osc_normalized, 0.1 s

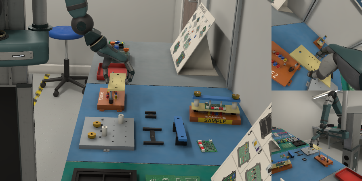R 117 440 130, 0 4 -100, 18 98 4, 52, tips 15 14 124, 24 80 125, 6 80 125. Base. Camera 1621 218 679, -92 18 -36, 17 98 4

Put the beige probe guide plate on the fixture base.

[0.000, 0.000, 0.000, 0.000, 0.000, 0.000, 0.23, 0.000, 0.000, 0.000, 0.000, 0.000, 0.000, 0.000, 0.000, 0.000, -0.153, 0.000, -0.011]
